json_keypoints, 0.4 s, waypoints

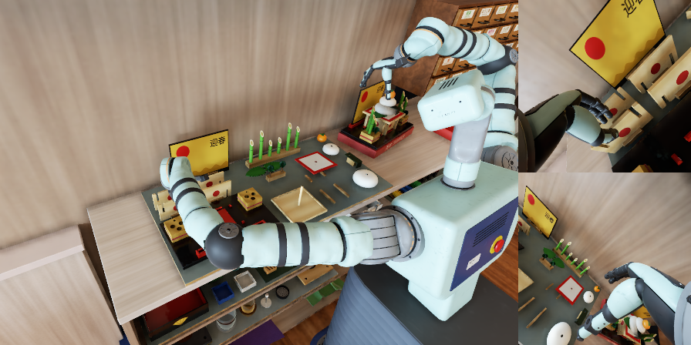R 431 -88 1209, 0 0 -100, 100 0 0, 81, tips 13 -10 103, 18 89 104, 3 90 105. L 609 506 895, 2 0 -100, -100 0 -2, 18, tips 13 -24 105, 20 -55 105, 5 -55 105. Base. Camera -137 696 1584, 65 -44 -62, -53 -85 5
{"right": {"points": [430.7, -87.4, 1329.3, 380.3, -87.7, 1209.3, 480.9, -87.5, 1209.2], "thumb": [12.6, -10.4, 103.3], "index": [17.8, 89.0, 104.3], "middle": [3.4, 89.6, 105.3]}, "left": {"points": [606.9, 506.6, 1014.7, 590.5, 506.0, 894.3, 628.4, 506.1, 895.1], "thumb": [12.8, -24.1, 104.6], "index": [19.9, -54.5, 105.4], "middle": [5.5, -54.8, 105.2]}, "base": [0.0, 0.0, 0.000]}

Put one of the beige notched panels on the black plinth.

{"right": {"points": [430.9, -87.4, 1329.3, 380.4, -87.6, 1209.3, 481.0, -87.4, 1209.2]}, "left": {"points": [607.6, 507.1, 991.1, 591.4, 506.5, 870.7, 629.1, 506.7, 871.6], "thumb": [12.8, -23.9, 104.6], "index": [19.7, -55.0, 105.8], "middle": [5.4, -54.2, 105.3]}, "base": [0.1, 0.0, 0.000]}
